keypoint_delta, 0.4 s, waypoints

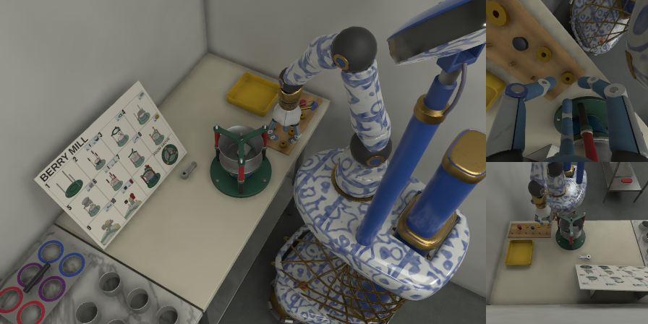R 144 1154 927, 0 100 0, -24 0 -97, 40, tips 0 -28 147, 24 14 147, -24 14 147. Base. Camera 1222, 0 82 58, 100 -1 0

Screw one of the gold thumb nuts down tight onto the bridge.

R499544498501500505498500496t500500500i500500500m500500500
